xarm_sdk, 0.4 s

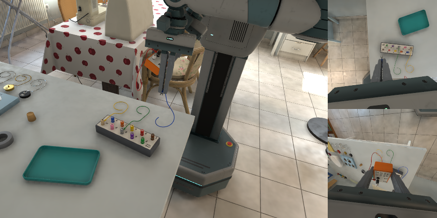R 466 -167 227, 43 -38 -82, 10 92 -37, 59. L 617 -99 209, 18 2 -98, 18 -98 1, 4. Camera 1146 86 588, -73 -24 -63, -39 92 9
right.set_servo_cartesian([466.0, -166.8, 227.4, -155.6, 25.9, -174.8])
right.set_gripper_position(395)
left.set_servo_cartesian([616.7, -99.4, 208.9, 179.3, -10.4, 10.6])
left.set_gripper_position(23)

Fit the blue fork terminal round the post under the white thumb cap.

right.set_servo_cartesian([428.5, -57.6, 233.5, -155.9, 25.7, -174.9])
right.set_gripper_position(328)
left.set_servo_cartesian([620.3, -110.9, 229.7, 181.6, -1.7, 40.5])
left.set_gripper_position(0)
